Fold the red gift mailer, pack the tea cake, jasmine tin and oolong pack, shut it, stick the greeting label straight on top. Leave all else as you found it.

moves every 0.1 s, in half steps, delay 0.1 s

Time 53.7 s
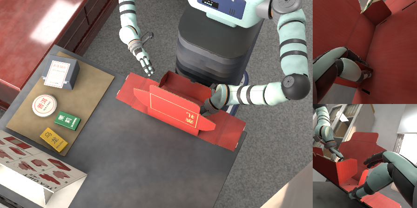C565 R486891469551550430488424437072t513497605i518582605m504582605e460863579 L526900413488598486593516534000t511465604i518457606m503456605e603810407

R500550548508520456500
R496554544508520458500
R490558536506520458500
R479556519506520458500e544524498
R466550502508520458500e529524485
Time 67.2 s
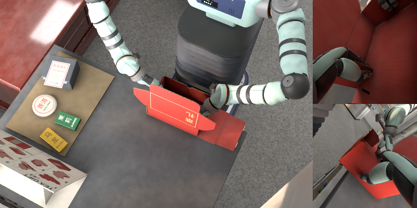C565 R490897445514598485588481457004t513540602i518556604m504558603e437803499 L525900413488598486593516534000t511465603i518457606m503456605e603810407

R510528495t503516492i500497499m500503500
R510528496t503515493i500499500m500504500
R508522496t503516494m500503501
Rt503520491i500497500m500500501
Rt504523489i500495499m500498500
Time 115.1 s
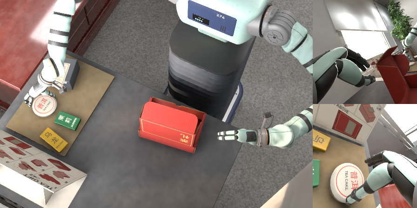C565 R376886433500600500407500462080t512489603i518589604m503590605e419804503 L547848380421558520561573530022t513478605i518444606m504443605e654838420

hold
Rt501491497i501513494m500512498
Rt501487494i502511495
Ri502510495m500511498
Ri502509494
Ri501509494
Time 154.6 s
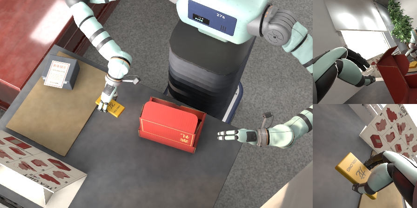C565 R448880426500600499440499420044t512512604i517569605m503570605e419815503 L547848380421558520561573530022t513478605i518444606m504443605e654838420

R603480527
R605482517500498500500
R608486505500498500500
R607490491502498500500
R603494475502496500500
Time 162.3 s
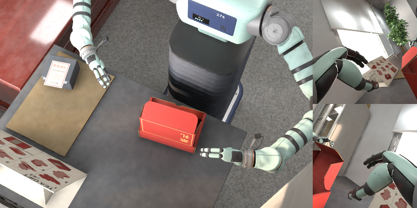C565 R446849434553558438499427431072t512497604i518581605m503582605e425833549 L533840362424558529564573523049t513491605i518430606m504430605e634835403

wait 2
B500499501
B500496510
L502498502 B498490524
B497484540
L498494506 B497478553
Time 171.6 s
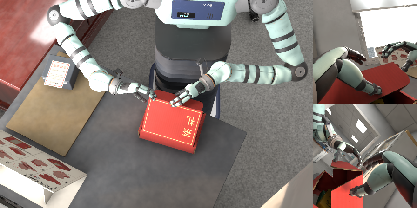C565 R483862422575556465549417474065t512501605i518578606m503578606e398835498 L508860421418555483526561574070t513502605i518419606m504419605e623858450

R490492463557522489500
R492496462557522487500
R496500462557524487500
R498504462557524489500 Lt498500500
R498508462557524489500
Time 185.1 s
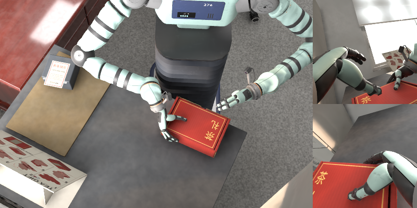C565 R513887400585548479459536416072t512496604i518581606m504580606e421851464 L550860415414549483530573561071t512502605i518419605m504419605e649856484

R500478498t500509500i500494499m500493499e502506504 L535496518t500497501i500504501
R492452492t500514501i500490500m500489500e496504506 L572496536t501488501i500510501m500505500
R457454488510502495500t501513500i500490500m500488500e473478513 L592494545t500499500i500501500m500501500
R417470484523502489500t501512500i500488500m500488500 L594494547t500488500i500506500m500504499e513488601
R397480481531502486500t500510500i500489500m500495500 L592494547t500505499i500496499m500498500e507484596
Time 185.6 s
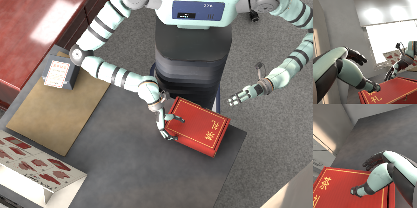C565 R509881398586548480459539418051t512508605i518572606m504571605e418849466 L563860421415549483530573562059t513495606i518426606m504423605e653854498

R391484479537504484500t500503500i500496500m500495500 L592496545t500504499e504480588
R391482477539504482500t500503500i500496500m500496500e461412512 L592496543
R393480477539504482500i500497500m500498500e473436515 L592496543
R393480479537504484500t501515497i499488498m500495499 L590494542
R395482481539504484500t500501500i500498500m500499500 L580494538
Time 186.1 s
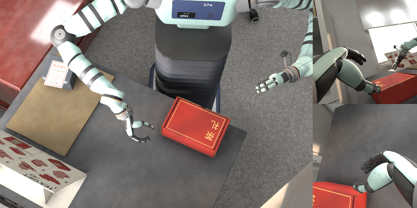C565 R480876393592539492465570437034t513516605i518562606m504562605e406826470 L589859433415549482530573562065t513499605i518422605m504421605e655847522

R397484481539504482500t500499500i500501500 L549496524
R399484479537502482500t500495501 L518498509
R403484481527502485500
R413484486516502491500t500499500i500501500
R446488493508500496500
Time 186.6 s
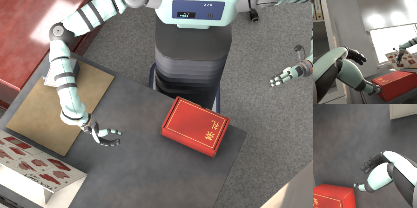C565 R452872387597525500476591465030t513518604i518560605m504561605e406824469 L600858438415549483530573561066t513500604i518422605m504421605e654843529

hold
hold
R502498502
hold
B496494494
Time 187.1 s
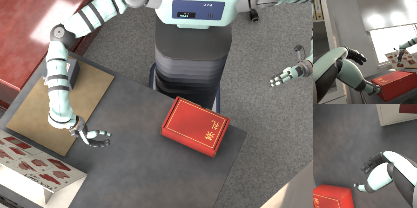C565 R445870386597524501478592468030t513517604i518561605m504561605e407824467 L600858438415549483530573561066t513500604i518422605m504421605e654843529

B488482484
B480470473
B474462464
L487490511 B470457459
B469456459
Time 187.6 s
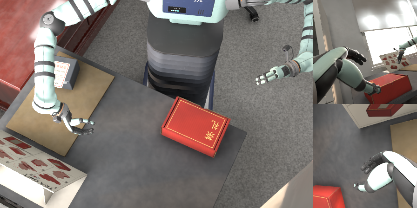C565 R425871401597524493475592470030t513517604i518561605m504561605e392824486 L583859441413549489534573559066t513500604i518422605m504421605e644843529

B472459462
B478467469
B485479480
hold
hold
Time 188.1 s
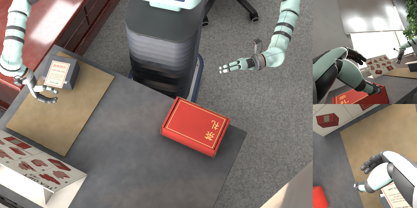C565 R392871431595523481472592473030t513517604i518561605m504561605e371824518 L554858452413549500542573554066t513500604i518422605m504421605e626844529

hold
hold
hold
hold
hold
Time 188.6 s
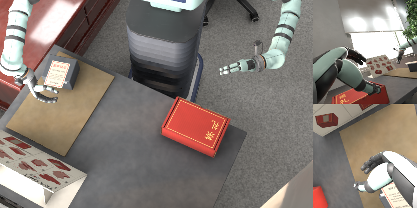C565 R393871431595524481472592473030t513517604i518561605m504561605e371824519 L555858451413549500541573554066t513500604i518422605m504421605e626843529

hold
hold
hold
R469510522
R438522541502500498500e499522520
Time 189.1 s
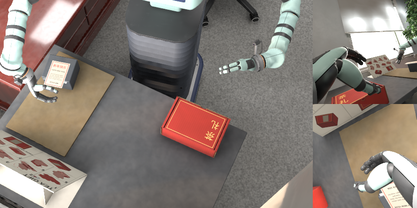C565 R393871431595524481472592473030t513517604i518561605m504561605e371824518 L555858451413549500541573554066t513500604i518422605m504421605e626843529

R428524548510502493500e506538508
R429524551519502485500e512540491
R437522555525502481500e517534479
R445522557527502481500e519528471
R455518558525502483500e517520471
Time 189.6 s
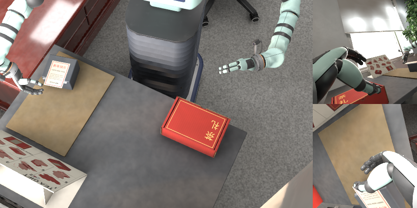C565 R375877443597517482481597486031t513517604i518561605m504561605e373832519 L555858451413549500541573554066t513500604i518422605m504421605e626843529

R467514556523502485500e515514473
R482506535514500491500e513506479
hold
R502496502
hold
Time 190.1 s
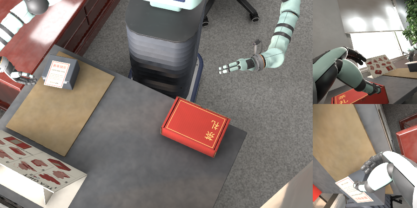C565 R367881454598509482491600501031t513517604i518561605m504561605e376835514 L555858451413549500541573554066t513500604i518422605m504421605e626843529

R504498502
R518500497
R534502492e497520526
R542502492e499528528
R542502492e501526526
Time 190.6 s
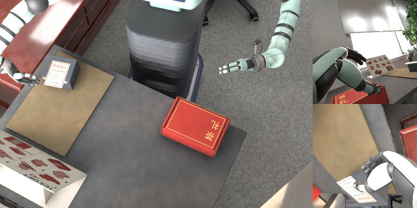C565 R370881453598509483491600501031t513517604i518561605m504561605e375837517 L555858451413549500541573554066t513500604i518422605m504421605e626843529

R542502492e501522520
R538502492
R524500497
R508498500
hold
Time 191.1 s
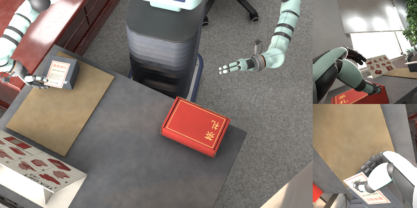C565 R380883451598509483491600501031t513517604i518561605m504561605e375842523 L555858451413549500541573554066t513500604i518422605m504421605e626843529

hold
Rt500503500i500497500m500497500
Rt500505500i500495500m500495500
Ri500495500
Rt500504500i500495500m500495500
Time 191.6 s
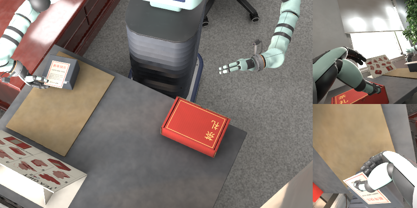C565 R380883451598509483491600501024t513520604i518558605m504558605e375842523 L555858451413549500541573554066t513500604i518422605m504421605e626843529

Rt500504500i500495500m500495500
Rt500504500i500495500m500495500
Ri500495500m500495500
Rt500504500i500495500m500495500
Rt500504500i500495500m500495500
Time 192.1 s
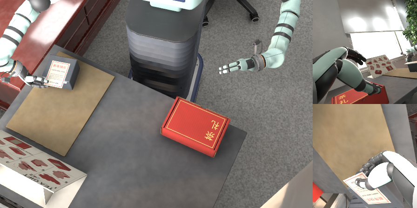C565 R380883451598509483491600501012t513525604i518551605m504551605e375842523 L555858451413549500541573554066t513500604i518422605m504421605e626843529

Rt500504500i500494500m500495500
Rt500504500i500494500m500495500
Rt500504500i500495500m500495500
Rt500504500
Rt500504500
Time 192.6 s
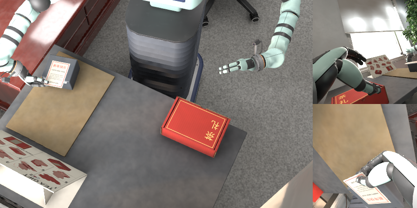C565 R380883451598509483491600501000t513531604i518543606m504543606e375842523 L555858451413549500541573554066t513500604i518422605m504421605e626843529

Rt500501500i500497499
Rt500506498i499494498m500497499
Rt501512495i499490496m500495497
Rt501516493i499489495m500494496
hold
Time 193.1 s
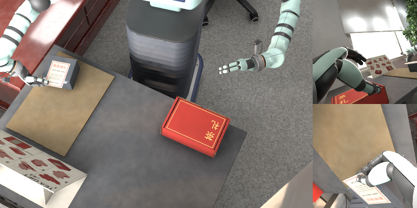C565 R380883451598509483491600501000t513532604i518541605m504542605e375842523 L555858451413549500541573554066t513500604i518422605m504421605e626843529

R500494502t501516493i498489495
R500488500492500502500i497490496
R500480498486500503500t501516494m501494498
R500474498482500503500t502516494
R500472500482500503500
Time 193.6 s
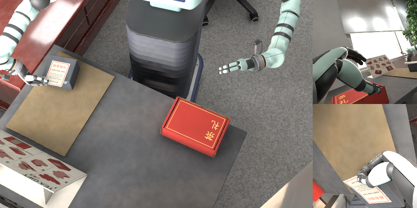C565 R380880450598509482489599494000t511533604i517540605m504542605e375842525 L555858451413549500541573554066t513500604i518422605m504421605e626843529

R500466502480500505500
R502460506476500505500
R502454506474500505500
R502454506474500505500
R502456506476500505500t504517493m499494496
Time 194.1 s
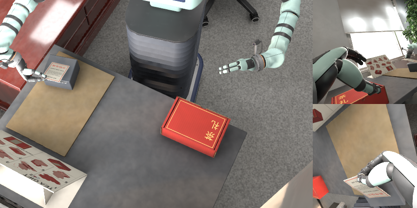C565 R380870451597510480485595473000t512533604i517540605m505542606e372841534 L555858451413549500541573554066t513500604i518422605m504421605e626843529

R508458504478500505500
R543470490484500503500
R577484476
R594490471e510522491
R598492471e513524483
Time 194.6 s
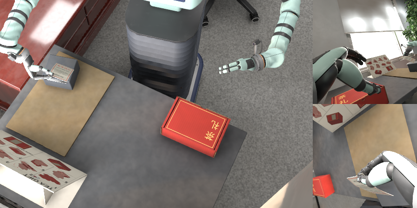C565 R392863448597511478481590460000t512533604i517540605m503541605e372842539 L555858451413549500541573554066t513500604i518422605m504421605e626843529

R596492471e513520477
R596494471e513518471
R596494471e516520467
R596496471
R596496471498504498500
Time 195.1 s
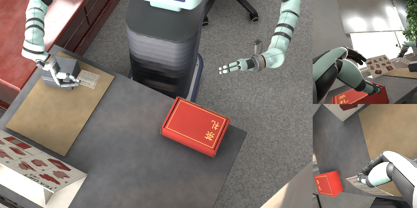C565 R418862439597510478482590460000t512533604i517540605m503541605e376848533 L555858451413549500541573554066t513500604i518422605m504421605e626843529

R596496471496506498500
R594496471496506498500e530526457
R594496471496506498500e534528454
R596496471496506498500e538524452
R596498471498506498500e543522450
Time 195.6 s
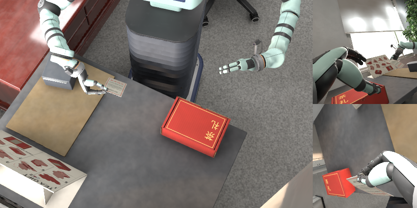C565 R445861430596508474481589459000t512533604i517540605m503541605e383854522 L555858451413549500541573554066t513500604i518422605m504421605e626843529

R596498471498506500500e547522448
R595500473496506500500m501496498 L498498498498498498500
R593500473496506498500 L487500473492490492500
R594500471496506498500 L477502447485482485500
R594500469496506498500 L471504434481478481500
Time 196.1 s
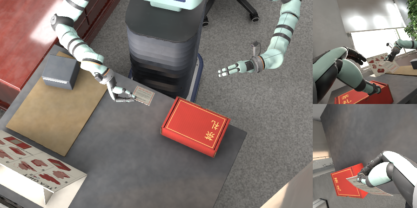C565 R471861421595505469481588457000t512533604i517540605m503541605e396860508 L553859446415552494542574553066t513500604i518422605m504421605e626844527

R592502470496506498500 L469504432481478479500
R594502471496506500500 L469504432481478479500
R594502471498506500500 L469504434479476479500
R591502472498506498500 L469504434479476479500
R587502474496508498500 L469506432481476479500
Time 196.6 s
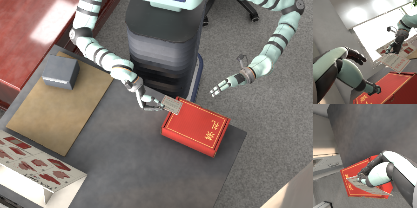C565 R497862412594503465481587455000t512533604i517540605m503541605e415863495 L546862426430564468545575549066t513500604i518422605m504421605e626846513

R581502476 L469508434481476479500
R571502479498506500500 L471506440481478481500
R541502490 L484500465489486487500
R512502499 L495496490
hold
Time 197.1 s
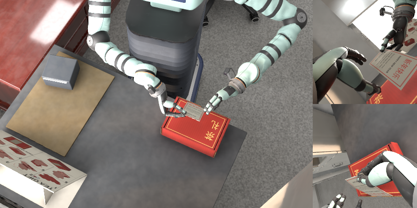C565 R515863407592501461480587454000t512533604i517540605m503541605e433863489 L540864411446567449548574547066t513500604i518422605m504421605e625842497

L498496504498500500500
hold
hold
hold
hold
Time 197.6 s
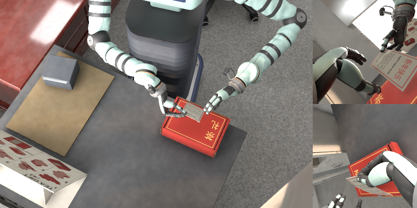C565 R515863407592501461479587455000t512533604i517540605m503541605e433863489 L540864411446567448548574546066t513500604i518422605m504421605e625843497

R496496504 L498494504
R494496504 L496494506
hold
hold
hold
R512506509498508496500
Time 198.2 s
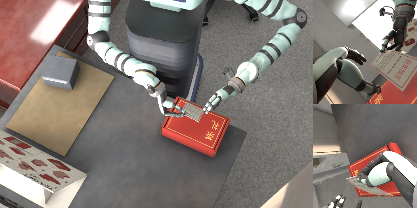C565 R514863407592501461479587455000t512533604i517540605m503541605e433863489 L540864412446567448548574546066t513500604i518422605m504421605e625842497

R519514513496514494500
R510520502496510496500
R495526490
R489526483
R489522485
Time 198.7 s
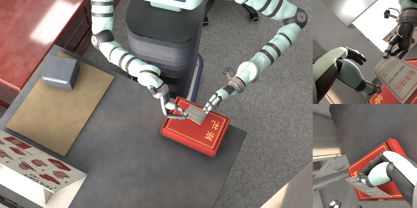C565 R516869406589498455479586454000t512533604i517540605m503541605e436866492 L540864412446567448548574546066t513500604i518422605m504421605e625842497

R494510494i500491496
R498500500
hold
hold
R498496502500494500500 L482504507
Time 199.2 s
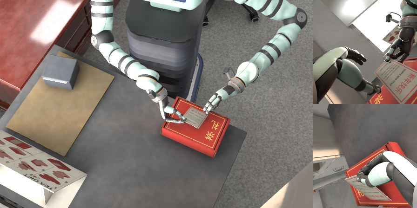C565 R515871404589498455479586454000t513533604i519540605m503541605e436866492 L540864412446567448548574546066t513500604i518422605m504421605e625842497

R498496500500490500500 L463510512
R496500500500492500500 L455514516500502500500
R496504500 L457516516
R498504502 L461520514
R500502502 L465522512500502500500e485516481
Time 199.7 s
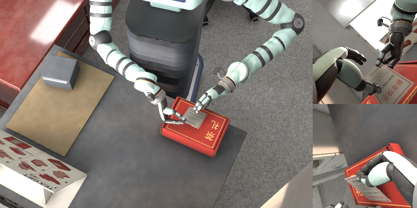C565 R515872404591498459481587454000t513533604i519540605m503541605e435865491 L530868414446567449548575546066t513500604i518422605m504421605e622844493

R498500502 L478522507e487518489
R498498502 L490520502e488522499
L496520500e490524505
L498518502e490522507
L500512502e492516508
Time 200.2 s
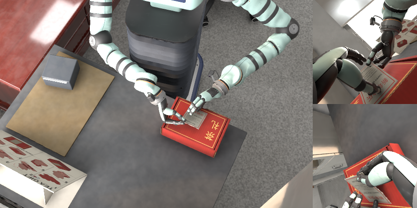C565 R515873404591498459481587454000t513533604i519540605m503542605e435865491 L526875415445567449549575545066t513500604i518422605m504421605e619850491

L500508502e494512506
Lt500504500e496508502
Lt500506500
Lt500508499
Rt503517493m501494497 Lt499509499
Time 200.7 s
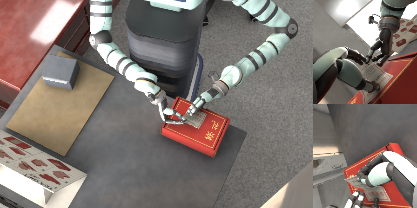C565 R515873404591498459481586453000t513533604i519540605m503542605e435865491 L527876415446567449549574546061t513495605i518422605m504421605e618852492

Lt499510499
Lt499511499
Rt502513495i498493497m500495497 Lt499512498
Rt501504499i499498499m500498499 Lt499513498
Rt500499500i500501500m500501500 Lt499513498
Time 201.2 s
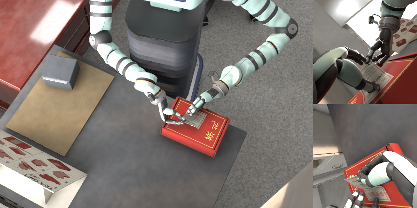C565 R515873404591498459481586453000t513533604i519540605m504542605e435865491 L526876415446567449549574546061t513495605i518422605m504421605e618852492

Rt500499500m500501500 Lt499514498
Rt500498500i500502501m500502500
Rt500498500i500502501m500502500 Lt499515497
Rt500494499i500507500m500507499 Lt499516497
Rt500488499i500514498m500512499
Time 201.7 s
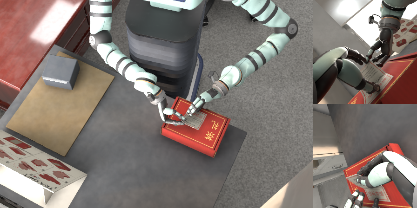C565 R515873404591498459481586453002t512530604i519543606m504546606e435865491 L526876415446567449549574546063t513497605i518422605m504421605e618852492

Rt500490500i499520498m500510500 Lt500516497
Rt500495500i499518497 Lt500517496
Rt500501501i498512498
Ri499502500 Lt499517496
Ri500495502 Lt499517496
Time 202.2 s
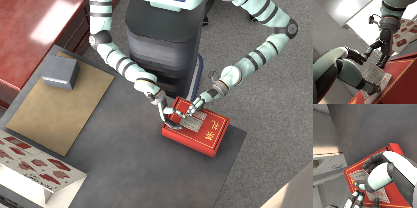C565 R515873404591498459481586453026t512521604i517564603m504556606e435865491 L526876415446567449549575546064t513498605i518422605m504421605e618852492

R496496496i501492502m499500499
R491494488 Lt500516496
R485490477i500496501
R480490469 Lt500515495
R469486472 Lt500512496
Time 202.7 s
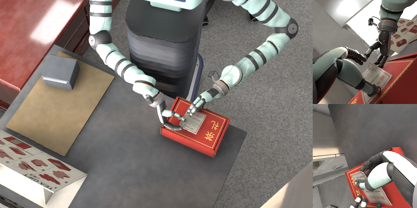C565 R513872400591498459481587453021t512523605i518556605m503556605e435863489 L527876415446567449549574546067t513501604i518422605m504421605e618851492

R459480482
R440472503e450492504
R427466520
R449476520 Lt499511498
hold
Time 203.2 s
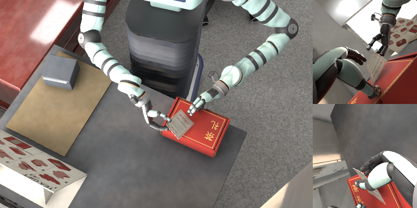C565 R499866399591498459481586454021t512523605i518556606m503556605e425860489 L526876415446567449549574546068t513502602i518422605m504421605e618851492

Lt499510498
hold
hold
hold
hold
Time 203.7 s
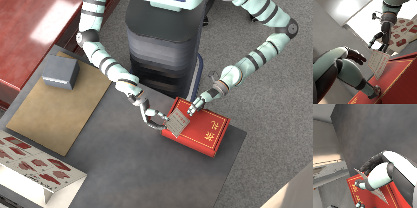C565 R498866400591498459481586453021t512523605i518556606m503556605e423860489 L527876415446567449549574546067t513501602i518422605m504421605e618851492

Rt500505500i500494500m501496501
hold
Rt500505500i500494500m500496501
Rt500505500i500493500m500494500
Rt500505500i500494500m500494500
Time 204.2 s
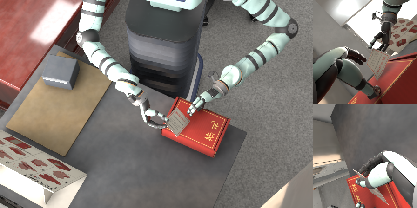C565 R498866400591498459481586453011t513527605i518550606m503553606e423860489 L526876415446567449549574546067t513501602i518422605m504421605e618851492

Rt500505500i500493500m500494500
Rt500505499i500494499m500494499
Rt500506499i500498499m500494499
Rt500502499i500497499m500499499
Rt501506498i499495498m500499499
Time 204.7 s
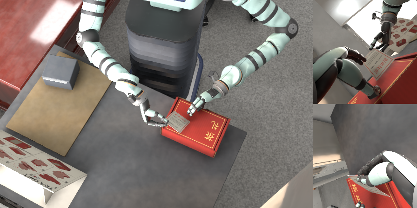C565 R498866400591498459481586453000t513533605i518543606m503544605e423860489 L526876415446567449549574546067t513501602i518422605m504421605e618851492

Rt501509497i499492497m500499499
Rt501510496i499492497m500497498
hold
Rt501510496i499492497m500496498
hold
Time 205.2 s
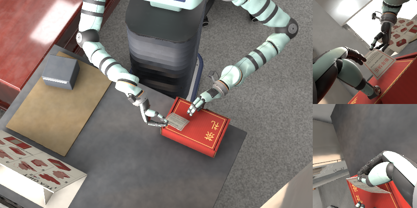C565 R498866400591498459481586453000t512534604i518542605m503544604e423860489 L526876415446567449549574546067t513501602i518422605m504421605e618851492

Lt498510497
Ri500491496m501497499
R500488502 L500494500
R506474504 L504478502t498510498
R521472513 L518464499
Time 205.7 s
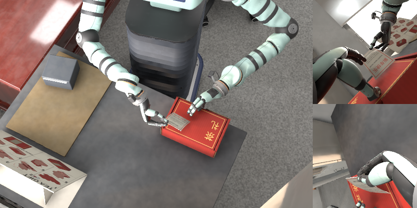C565 R498865400591498459481586453000t512534604i519541605m504544605e423860489 L527875415446567449549574546072t512506601i518422605m504421605e619851492

R547484526 L538458492t500497502
R562498535 L551456488t501491504
R568502537 L555456487t501490504
R553500529 L543466490t501493503
R523498513 L518482497
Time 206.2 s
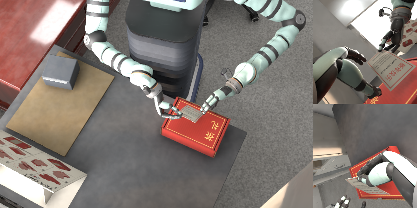C565 R513863407591498459481586453000t512534604i519541605m504544605e430862489 L539865412445567449549574546068t512502604i518422605m504421605e624844496

Rt502508497i498495498
Rt502504499i499498500m500498499
Rt502504499
R504508506498502498500
R513528513496506494500t502505498i499495498
